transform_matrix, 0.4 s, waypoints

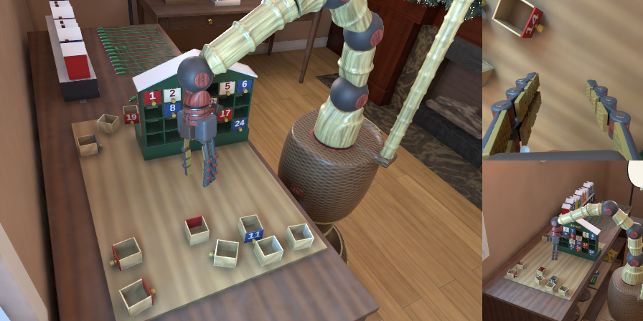R 632 -84 118, 5 14 -99, 20 -97 -13, 59. Camera 1095 444 778, -58 -48 -65, -70 70 11
matrix: 0.978 0.201 0.050 0.632 0.192 -0.971 0.143 -0.084 0.077 -0.130 -0.988 0.118; gripper: 0.059

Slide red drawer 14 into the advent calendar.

matrix: 0.661 0.742 0.113 0.670 0.688 -0.659 0.304 -0.050 0.300 -0.123 -0.946 0.107
